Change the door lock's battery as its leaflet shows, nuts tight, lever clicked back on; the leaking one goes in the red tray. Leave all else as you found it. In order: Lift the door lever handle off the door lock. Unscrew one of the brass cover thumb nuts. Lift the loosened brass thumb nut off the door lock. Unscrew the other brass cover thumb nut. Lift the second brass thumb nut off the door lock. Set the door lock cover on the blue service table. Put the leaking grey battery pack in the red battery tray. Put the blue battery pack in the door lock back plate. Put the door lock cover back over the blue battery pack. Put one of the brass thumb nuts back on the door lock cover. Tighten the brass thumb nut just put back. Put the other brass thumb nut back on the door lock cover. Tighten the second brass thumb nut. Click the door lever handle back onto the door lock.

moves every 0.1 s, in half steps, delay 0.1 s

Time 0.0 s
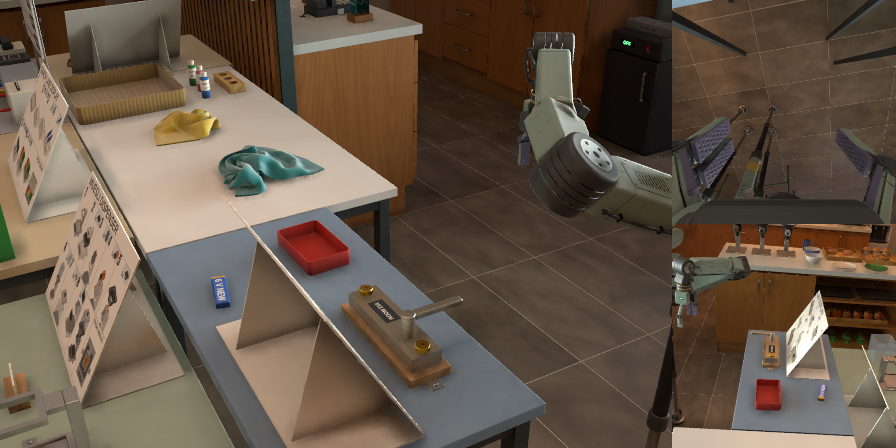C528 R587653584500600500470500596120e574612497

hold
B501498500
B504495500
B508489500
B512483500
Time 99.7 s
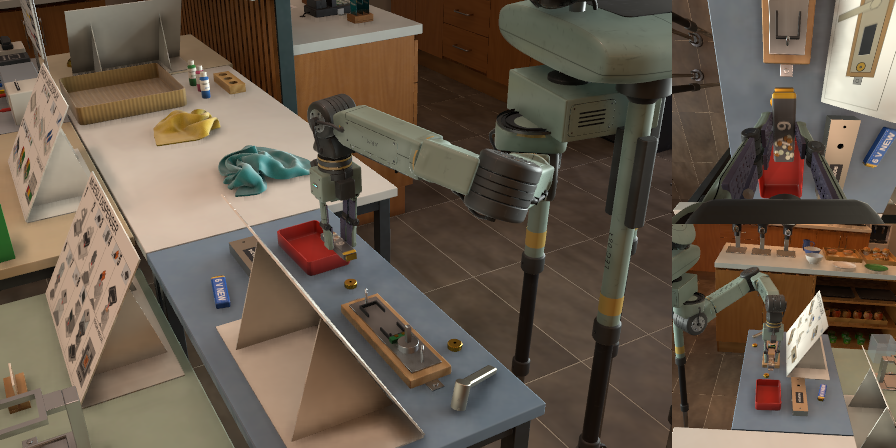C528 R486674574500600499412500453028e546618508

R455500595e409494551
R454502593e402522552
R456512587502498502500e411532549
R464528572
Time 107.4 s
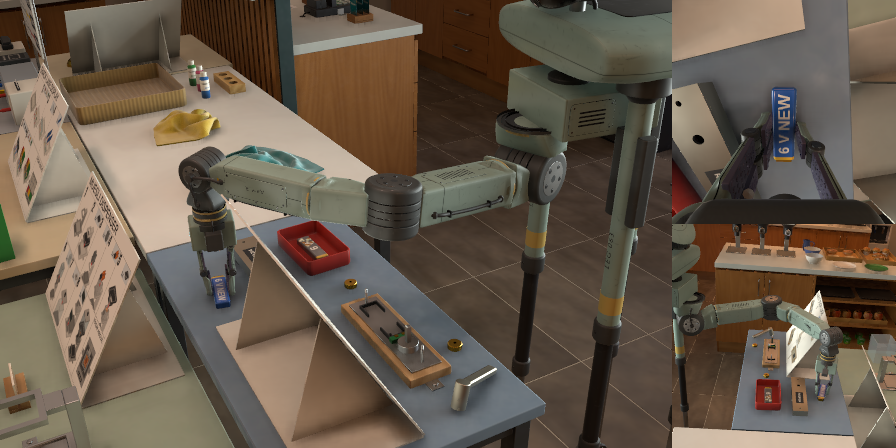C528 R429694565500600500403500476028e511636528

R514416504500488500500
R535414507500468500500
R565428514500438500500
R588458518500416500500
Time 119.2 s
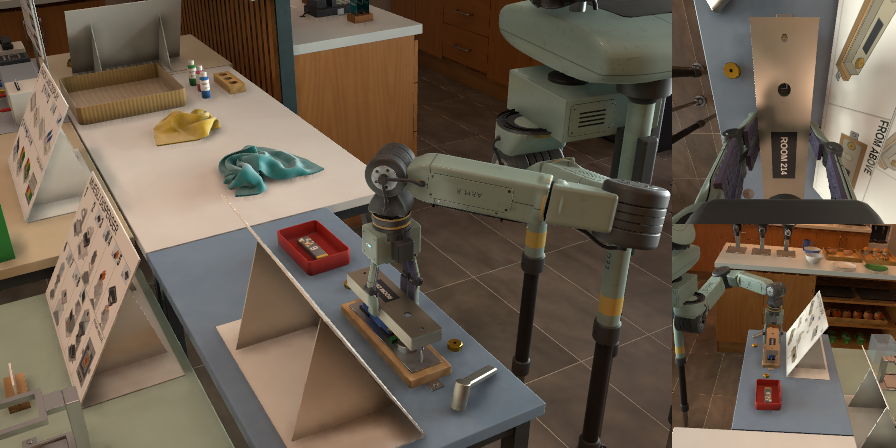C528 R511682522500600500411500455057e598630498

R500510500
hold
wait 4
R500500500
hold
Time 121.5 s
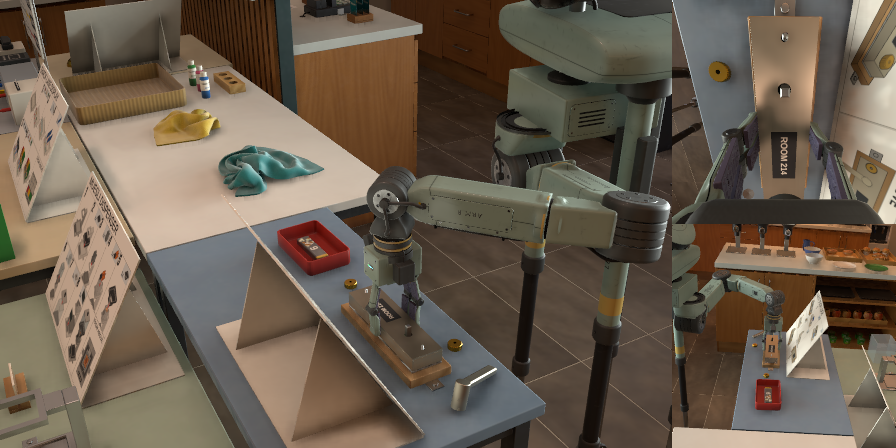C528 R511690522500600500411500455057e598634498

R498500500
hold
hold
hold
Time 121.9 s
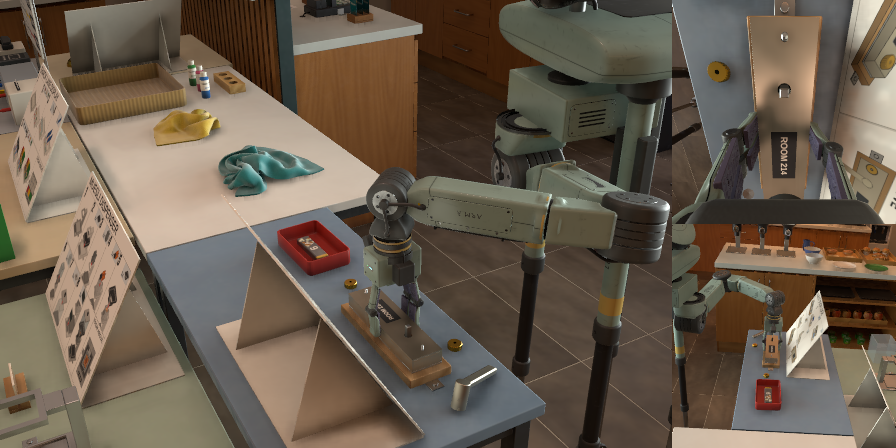C528 R511690522500600500411500455057e598634498

R500502500500500500514
hold
hold
hold
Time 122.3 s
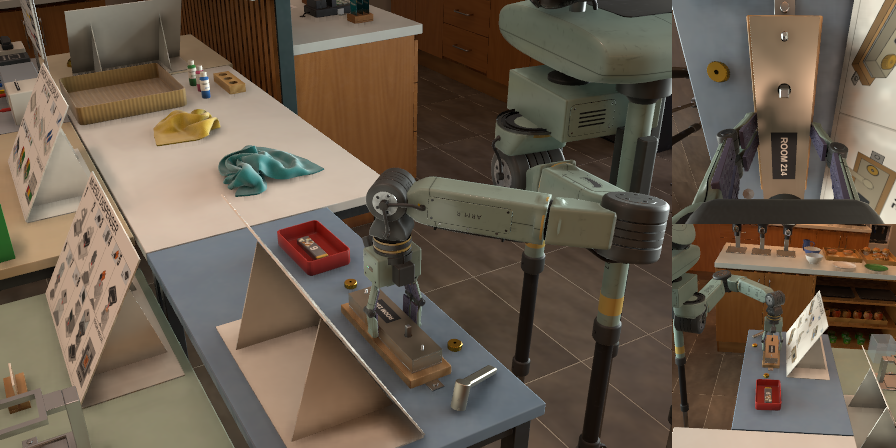C528 R511691522500600500411500455072e598634498

hold
hold
R500490500
R500474500
R497450508500494500500
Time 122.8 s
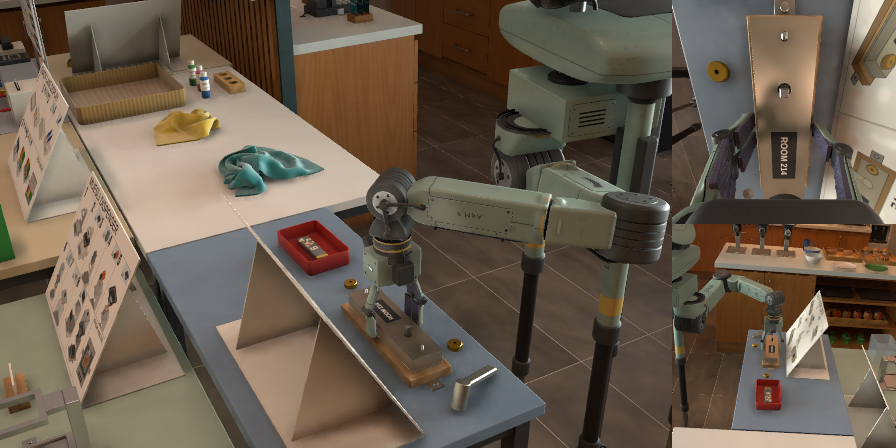C528 R511689522500600500411500455072e598633498

R491428519500482500500
R484432544500460500500
R473458571500434500500
R464484588500418500500
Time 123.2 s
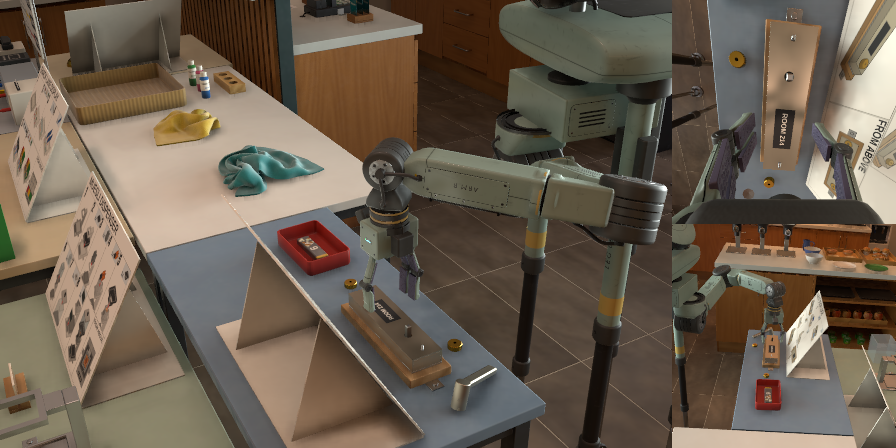C528 R508676529500600500422500438072e592622500

R462496594502412500500e427466505
R464500594502412500500e418496497
R464502594502412500500e409508498
R464504594500410500500e408500506
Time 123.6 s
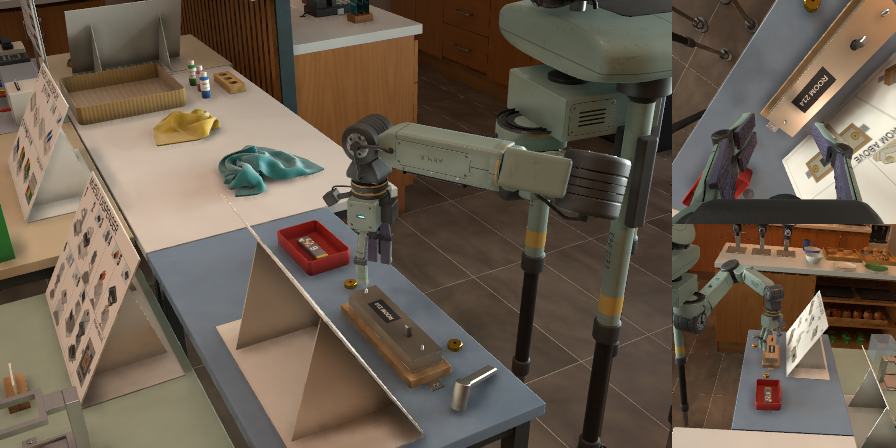C528 R501675548500600500475500403072e574618501

R464510592500410502500e406504512
R470526579500420502500e418504513
R481548552502442500500
R490552527502464500500
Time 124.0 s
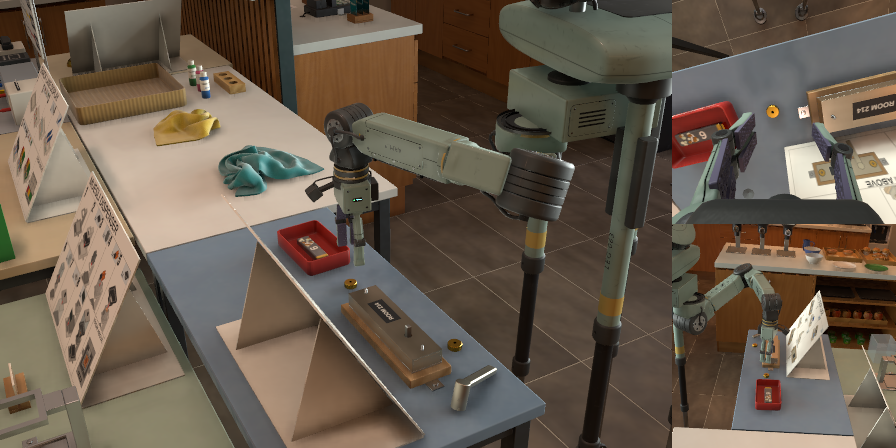C528 R494679566500600499533499406072e558618504

R497542510502482502500
R500526502502492502500
hold
R500502498500500500500
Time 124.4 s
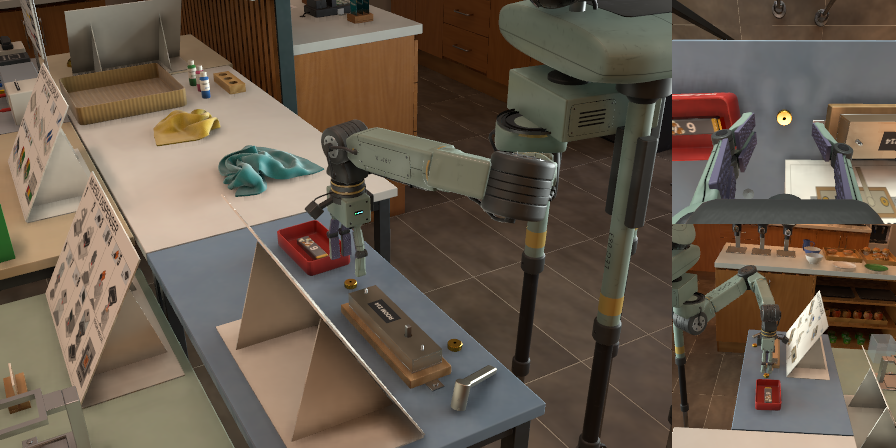C528 R493687568500600500545500411072e556619504

hold
R500500500
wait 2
R500512500500500500467
R498526498
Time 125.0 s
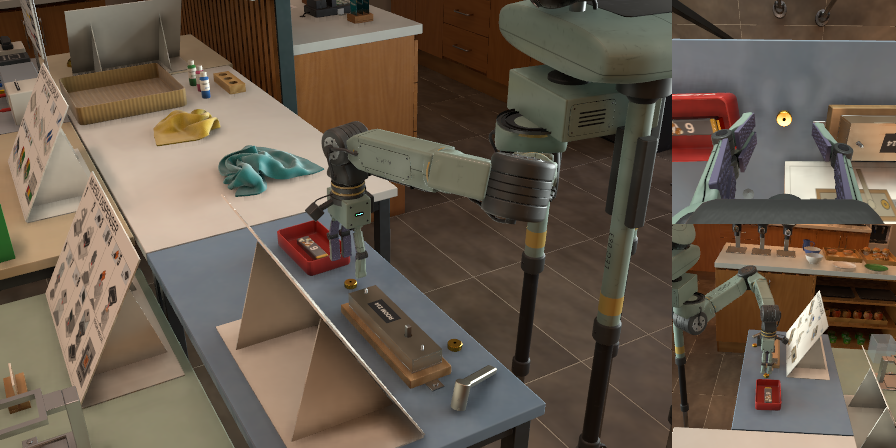C528 R493687568500600500545500411072e556619503

R498538498
R498540500
R500534500
R500524500
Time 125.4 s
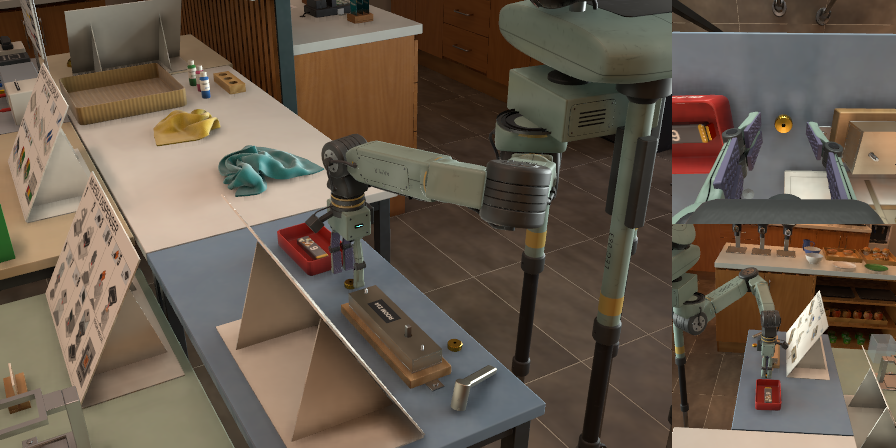C528 R493695568500600500545500411049e555622503

R500512500
hold
hold
R500500500500500500478
hold
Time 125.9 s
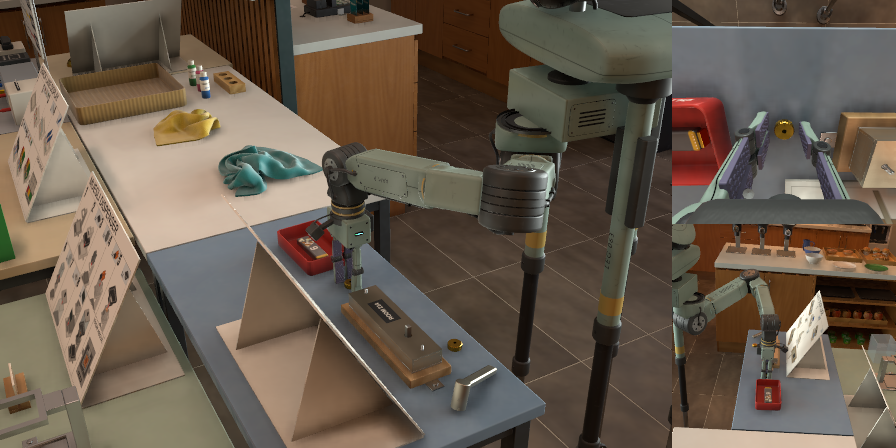C528 R493697568500600500545500411039e554623503

hold
hold
hold
hold
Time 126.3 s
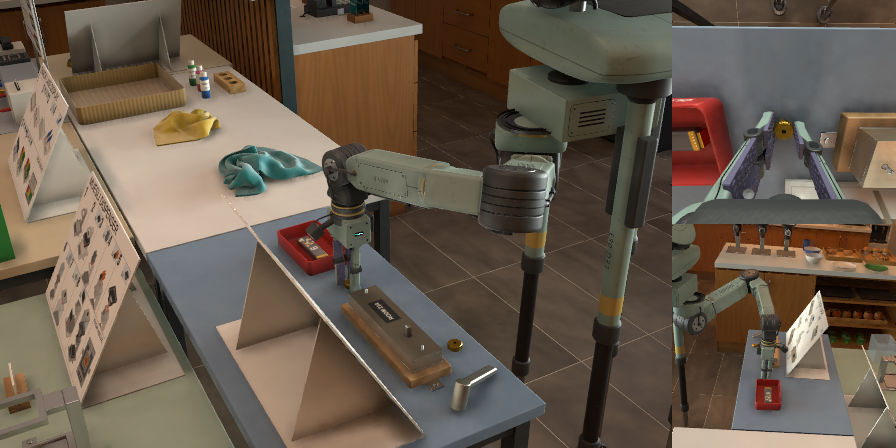C528 R493697568500600500545500411024e554623503

hold
R500500500500500500492
R500496500500498500500
R500482500500490500500
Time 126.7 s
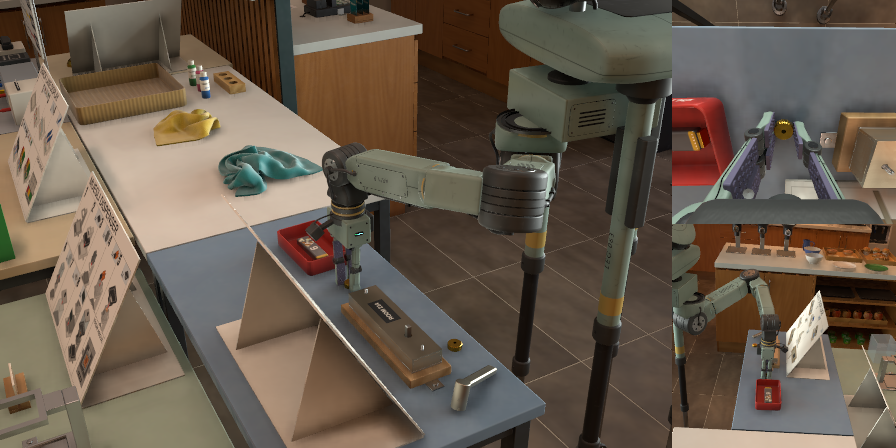C528 R493697568500600500545500411023e554623503

R500462498500480500500
R503434494500458500500e516482502
R504414486500436500500e522488499
R511422465500414500500e536502491
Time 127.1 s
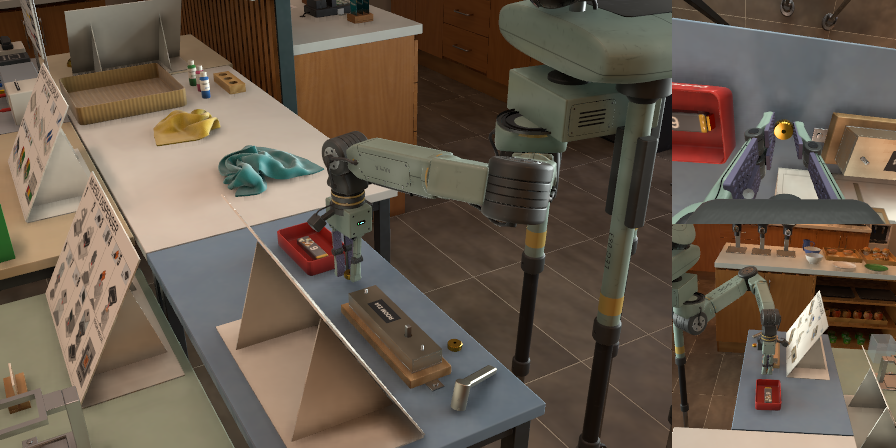C528 R493686567499600500564500423023e558619503

R517444444500398498500e556494489
R522472426502390498500e572490491
R523492418500388498500e572506487
R522508424500398500500e564510490
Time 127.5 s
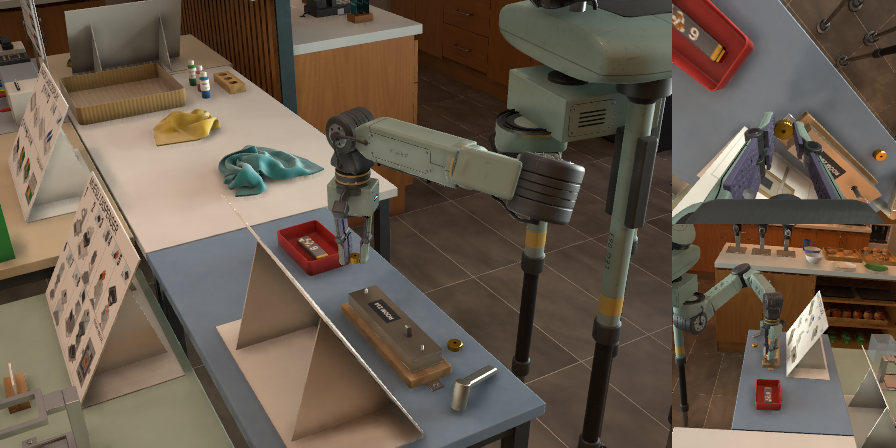C528 R497676555500600501599500487023e572619500

R518518440498416500500e553498497
R511524463498442500500
R506526487500472500500
R500518498500490500500
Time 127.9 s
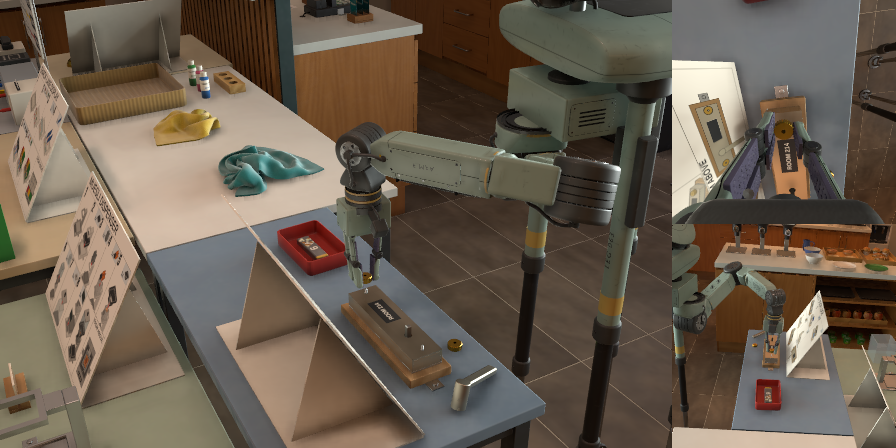C528 R500680544500600500592500539023e579620500

hold
hold
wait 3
R500502502
R500506502
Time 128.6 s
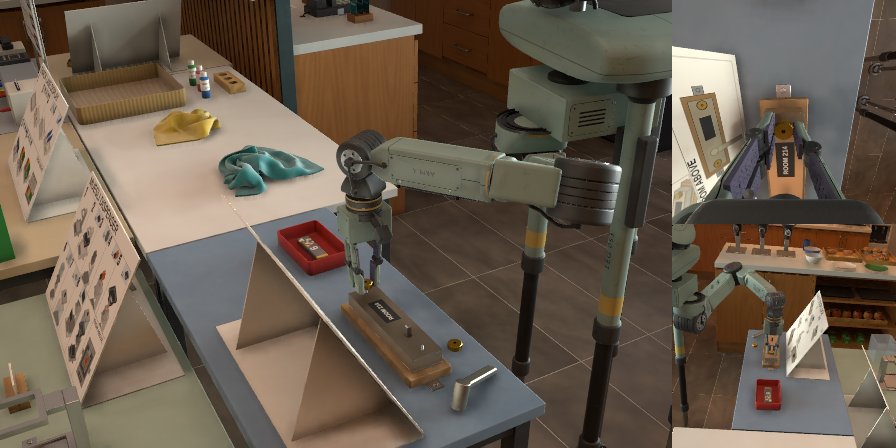C528 R500682544500600500591500541023e579620500

R500512500
R500514500
R502512500
R500508500
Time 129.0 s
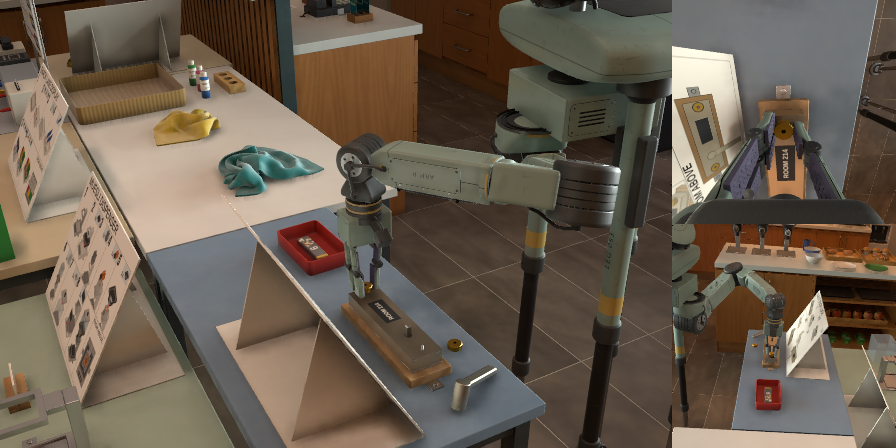C528 R500684544500600500591500541023e579620499

R500504500
hold
hold
R500504500500538500500
R500504500500576500500
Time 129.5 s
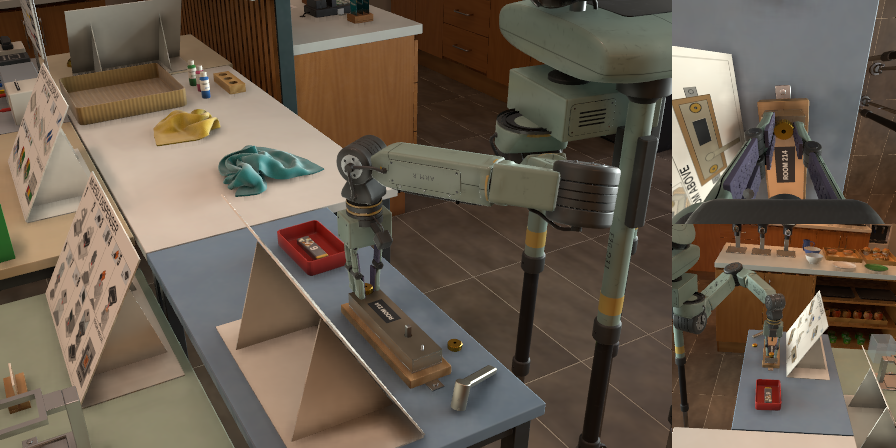C528 R500684544500600500595500533023e579621499

R500504500500604500500
R500504500500616500500e489546489
R500504500500620500500
R500504500500620500500
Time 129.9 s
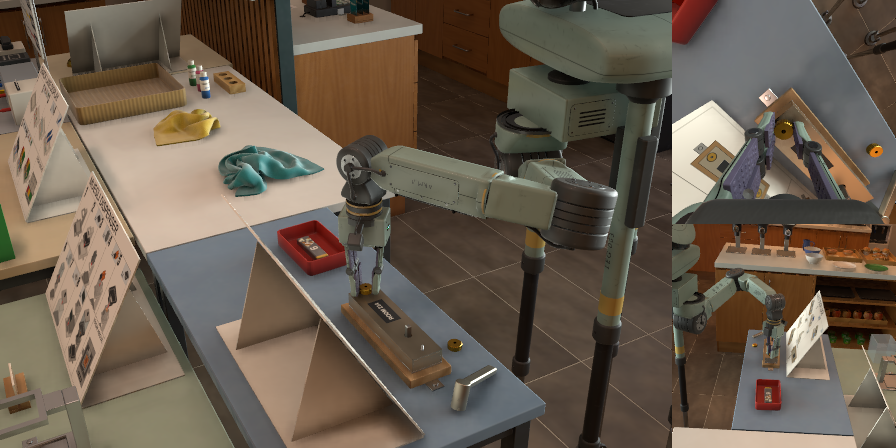C528 R500684544500600500589500455023e577630497

R500504502500622500500
R500504502500620500500e489546492
R500504502500622500500e490528497
R500504502500624500500e498504500
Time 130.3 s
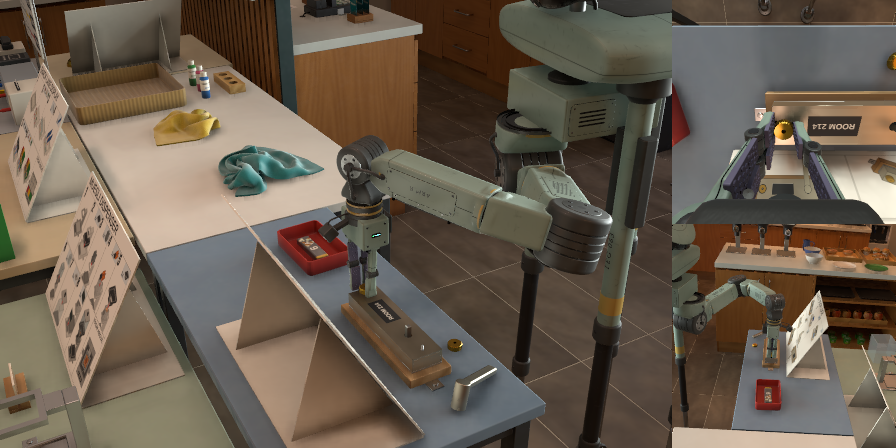C528 R500684544500600500523500403023e575637496

R500504502500622500500
R500504502500620500500e500502500
R500504502500620500500e502498500
R500504502500620500500
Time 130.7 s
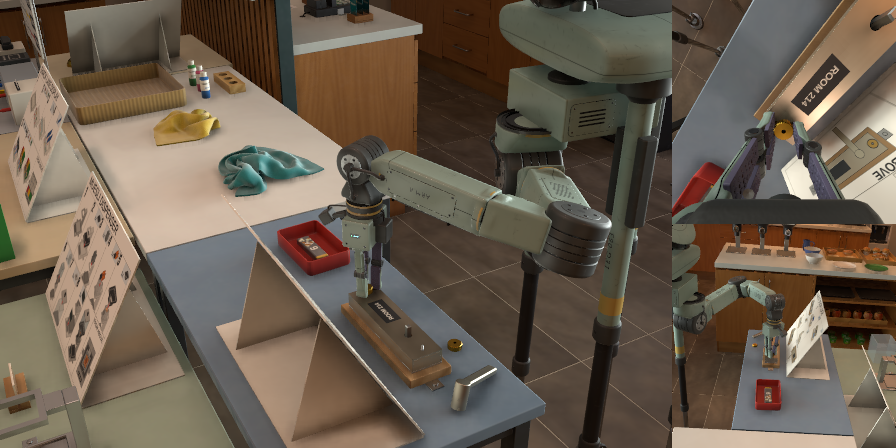C528 R500684544500600500440500420023e576637496

R500504502500622500500e500494502
R500504502500620500500
R500504502500622500500e496508499
R500504502500624498500e500494500
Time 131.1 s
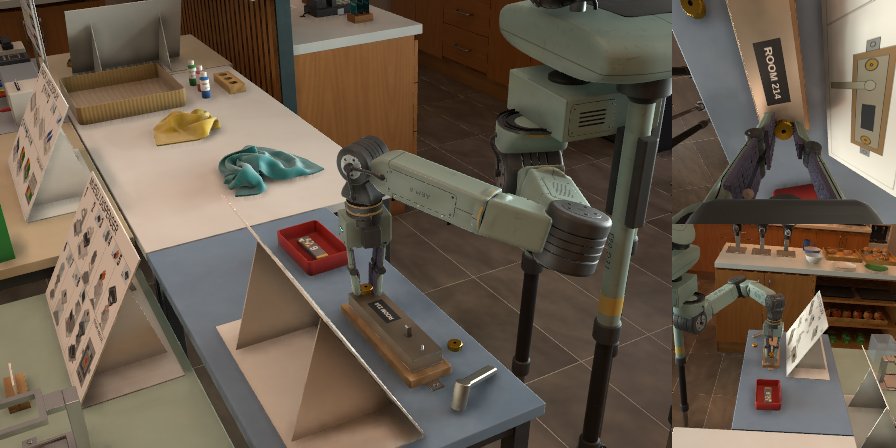C528 R500684544500600500400500495023e575638496

R502504502500622500500
R502504502500620500500e498508500
R502504502500620498500e500496500
R502504502500622498500
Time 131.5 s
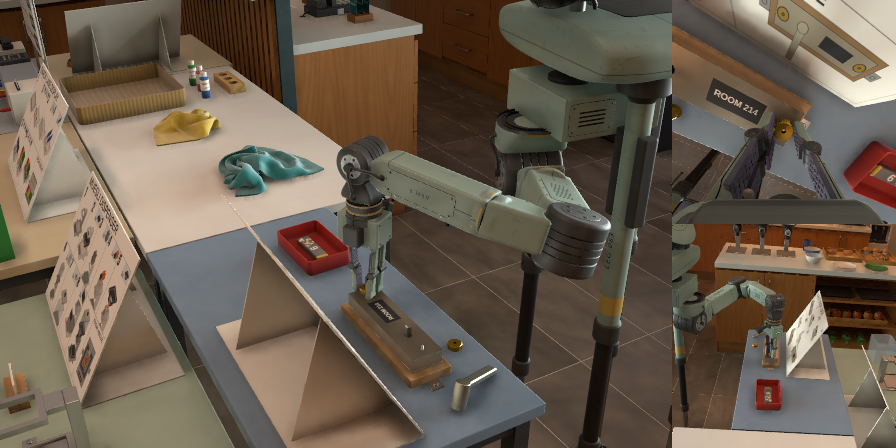C528 R500685544500600500432500573023e575637496

R500504500500624500500e500504500
R500504500500620500500e504494501
R500504500498606500500
R500504500498582500500
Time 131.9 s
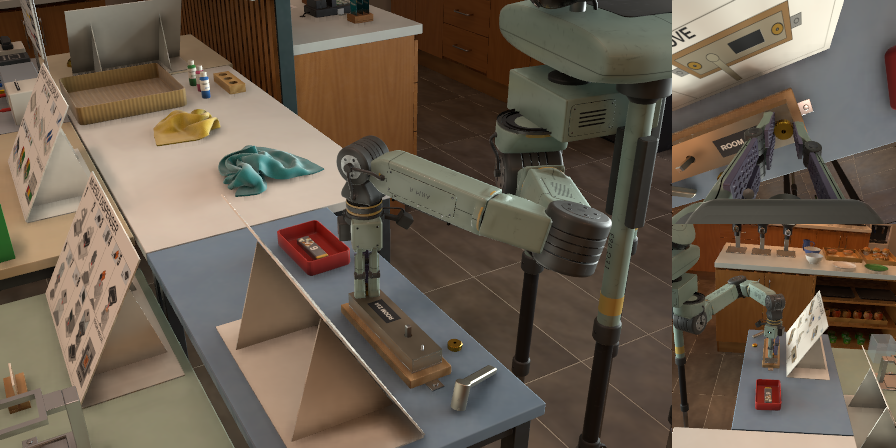C528 R500685544500600500508500600023e575637496

R500504500500550500500
hold
R500504500500504500500
hold
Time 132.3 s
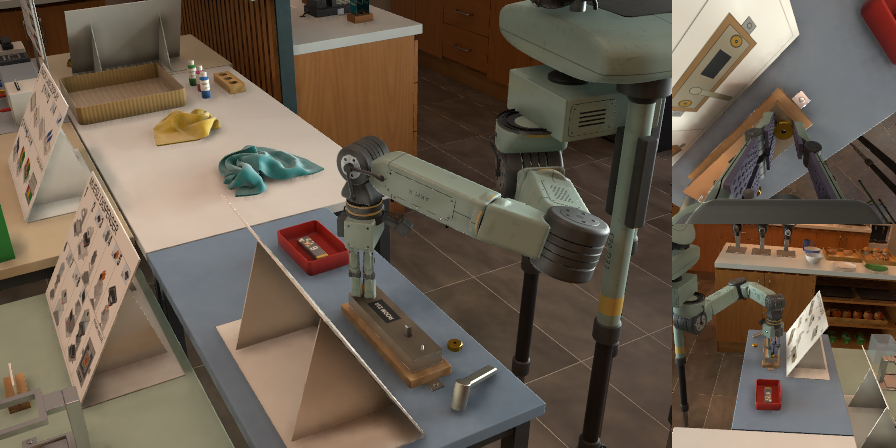C528 R500685544500600500530500596023e575639495

R500504500500500500510
hold
hold
hold
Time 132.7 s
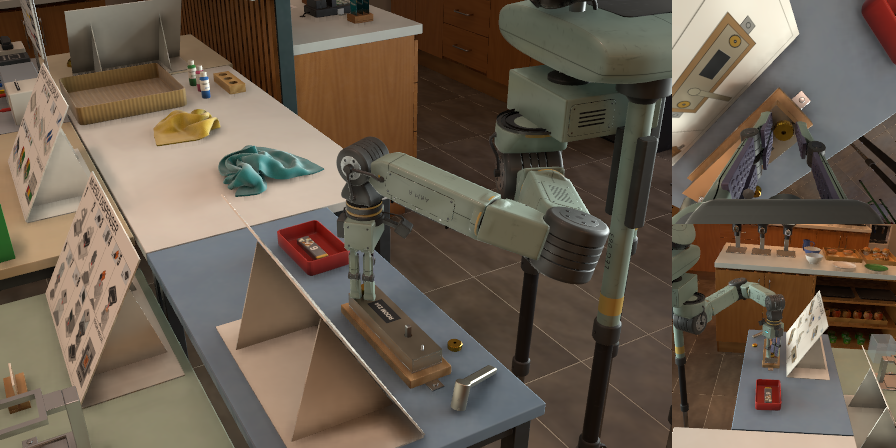C528 R500685544500600500530500596033e575639495

R500500500500496500500
R500500500500466500500
R500500500500430500500
R500500500500406500500
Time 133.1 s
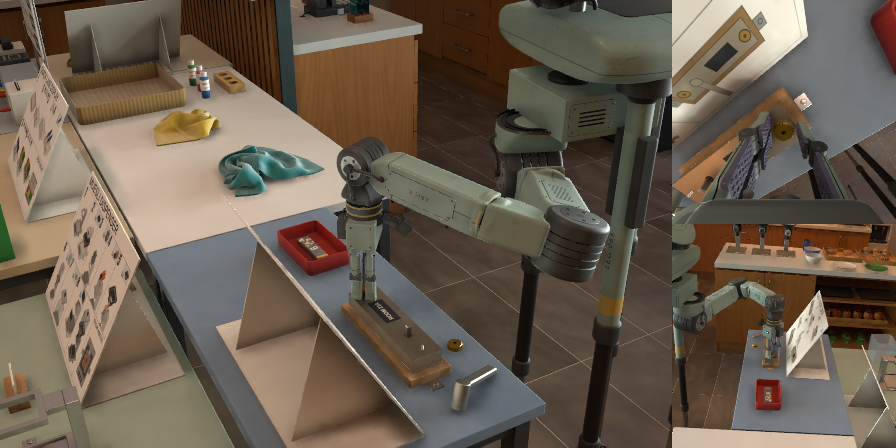C528 R500685544500600500505500600033e575637496

R500500500500394500500
R500498500500388500500e509458507
R500498500500388500500
R500498500500386500500
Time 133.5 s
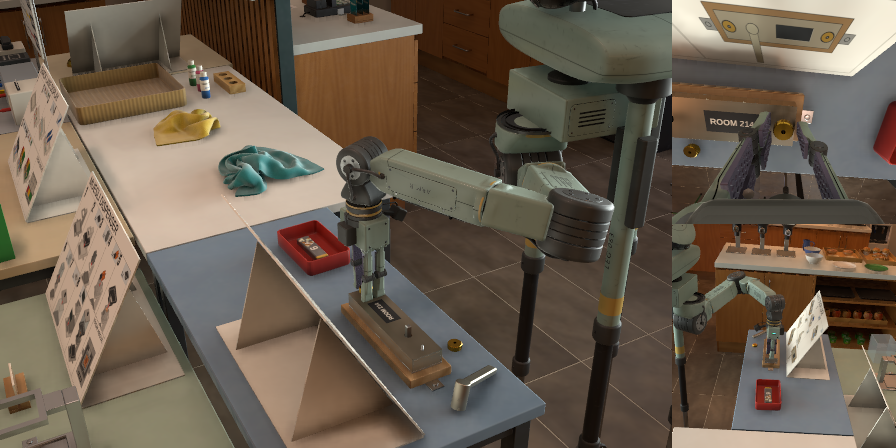C528 R500685544500600499432501573033e577629497

R500500500502386500500
R500500500502386502500
R500500500500388502500
R502500500500388500500e503482506
